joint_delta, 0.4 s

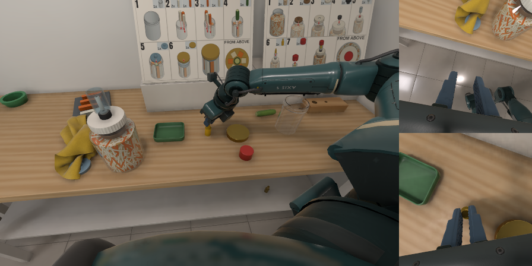R joints 88 71 -100 114 -111 58 38, 484 -309 64, 42 9 -90, 19 -98 -1, 11. L joints 70 62 -44 139 -95 99 47, 368 205 224, 40 -16 -90, -40 -92 -1, 28. Torso joints 396. Camera 99 -41 476, 61 -36 -71, -51 -86 0

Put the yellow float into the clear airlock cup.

R519501516508523528492489
